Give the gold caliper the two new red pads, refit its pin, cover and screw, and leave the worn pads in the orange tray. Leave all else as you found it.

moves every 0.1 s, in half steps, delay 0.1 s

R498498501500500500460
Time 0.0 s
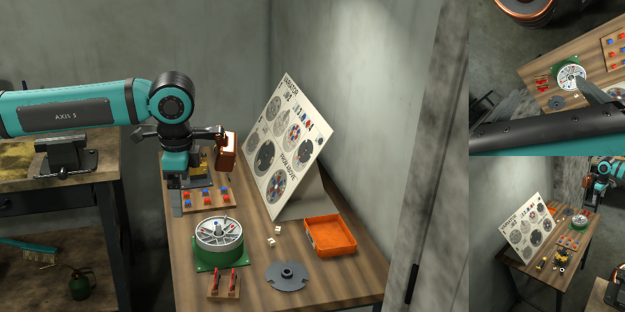C530 R466651466500600500504500600110

R497500510500506500460
R494502524500514500460
R490510556500532500474
R486516590500552500500
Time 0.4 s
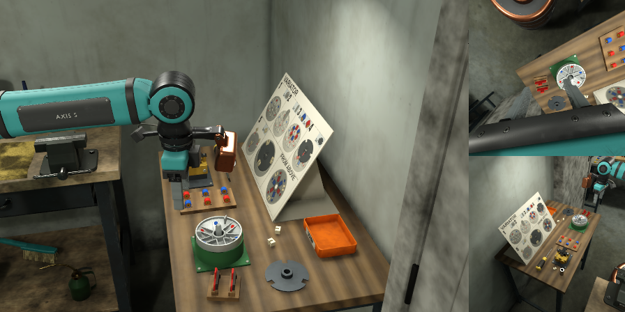C530 R466651469500600500510500599051

R483524619500570500500
R481528635500582500500
R480530644500586500500
R481530646502588499500
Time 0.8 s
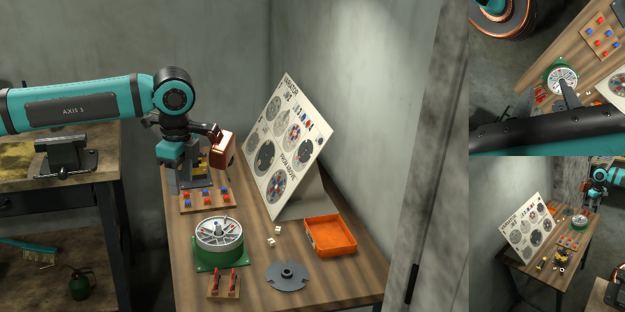C530 R463655488500600499548501588051

R480530648502588499500
R479530646502590499500
R479530646500590500500
R480530648502590499500
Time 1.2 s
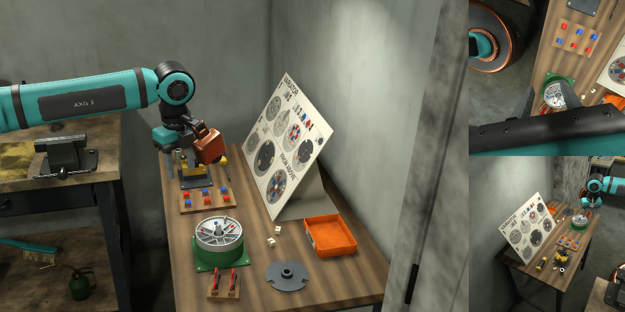C530 R461660511500600499583500555051

R480530648502588499500
R480530648502588499500
R479530646502588499500
R481530646503590501500
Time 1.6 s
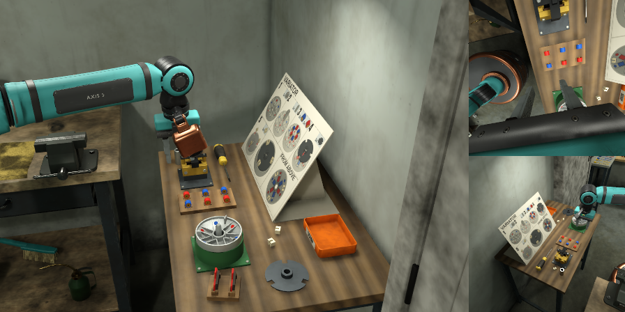C530 R458666535501600499599499510051

R481530646503590501500
R481530646503588501500
R483534634502580499500
R484538614500570500500
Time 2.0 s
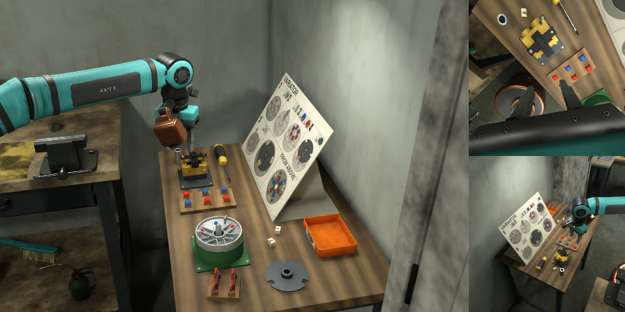C530 R455671558500600500593499463051

R488542582501550502500
R493544548503532501500
R497538520
R498522505
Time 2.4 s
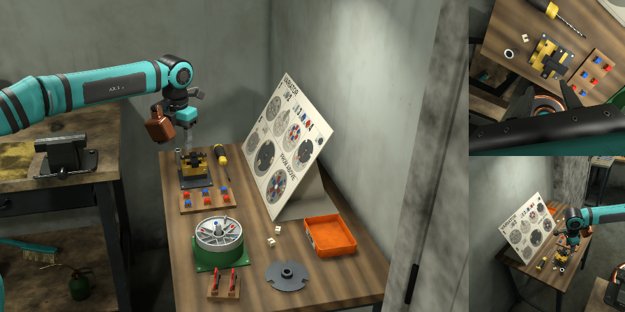C530 R454678568500600500582500443051

R498508501
R497500499500500500500
hold
hold
hold
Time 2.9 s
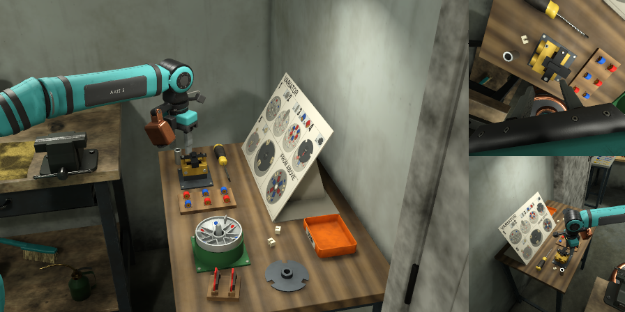C530 R454679569500600500582500443051

hold
R497496497
R497494497
hold
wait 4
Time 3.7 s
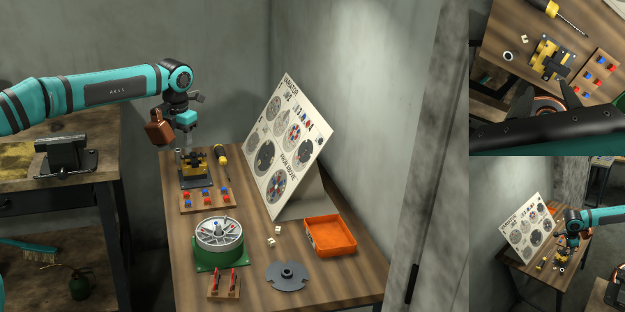C530 R453679569500600500582500443051

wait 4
R501508502500500500468
R502518506
R506526509500498500500
R504528509
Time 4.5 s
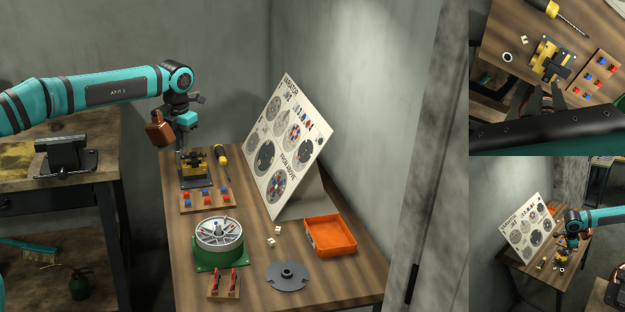C530 R454681569500600500582500443019

R502524506
R501520502
R499514498
R499508498
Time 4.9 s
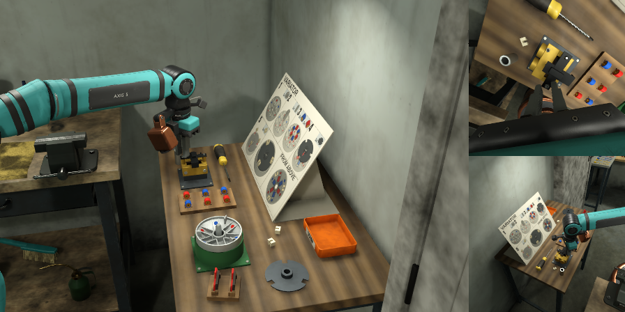C530 R455685570500600500582500443019

hold
R497500499
R497498499500500500482
hold
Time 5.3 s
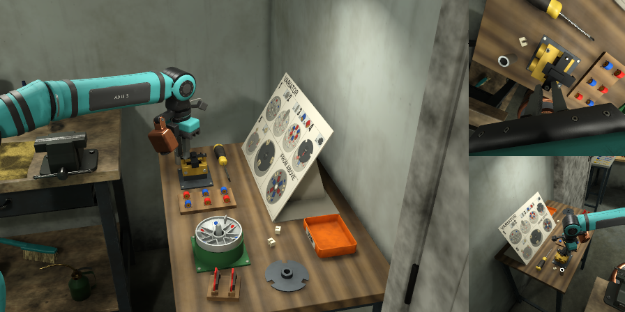C530 R455686570500600500582500443018

hold
hold
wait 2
R499496498500454500500
R499496498500408500500
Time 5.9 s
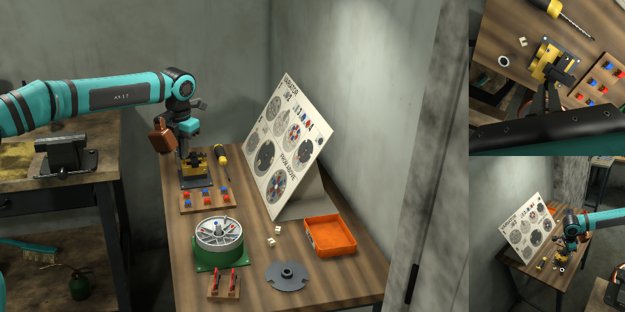C530 R455686570500600500583500444008

R499496498502368499500
R497498497502354499500
R499496496502348499500
R499496496499346498500
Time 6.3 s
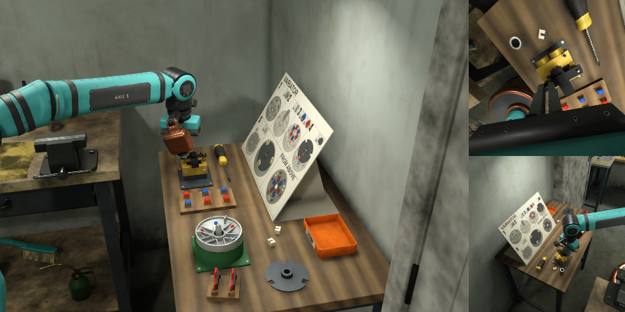C530 R455686571499600500600501507008

R499496496499346498500
R499496496499348498500
R499498496501348497500
R499498496502348499500
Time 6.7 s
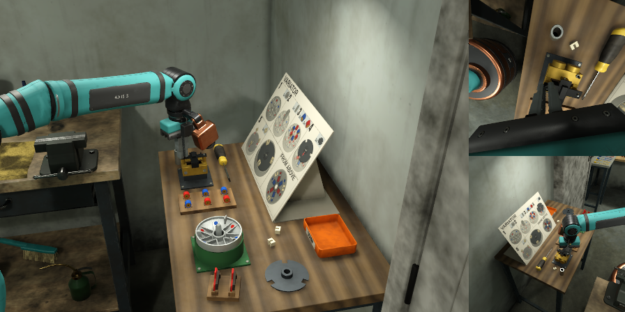C530 R454686570500600500562501578008

R499498498502346499500
R499498498500346500500
R499498498500346500500
R499498498502346499500
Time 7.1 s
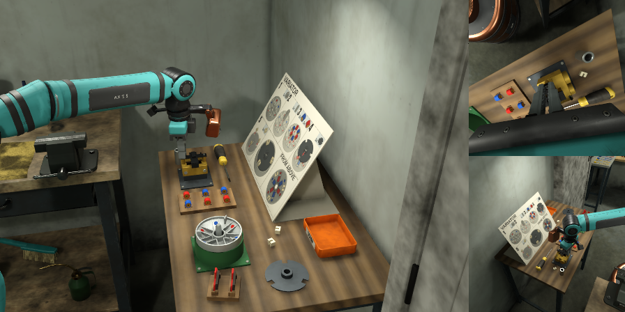C530 R454686570500600500484500599008

R499498498502348499500
R499498498502348499500
R499498498502348499500
R499498498500346500500
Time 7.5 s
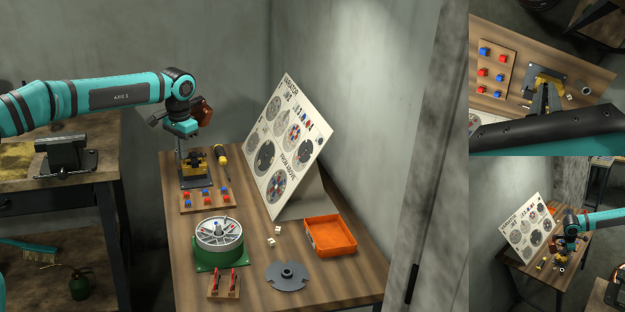C530 R454686570500600500417500555008

R499498498500346500500
R499498498500346500500
R497498499500346500500
R497498499500346500500
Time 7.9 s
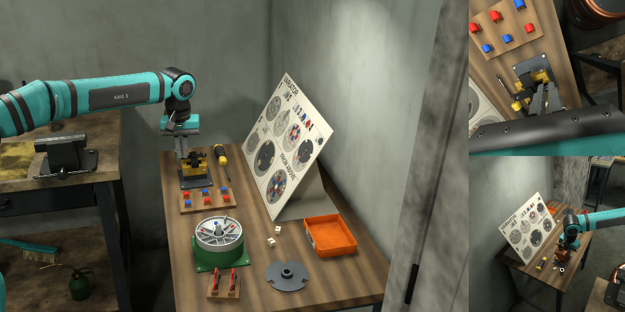C530 R455686570500600500403500475008

R497498499500348500500
R497498499500348500500
R497498499500348500500
R497498499500346500500
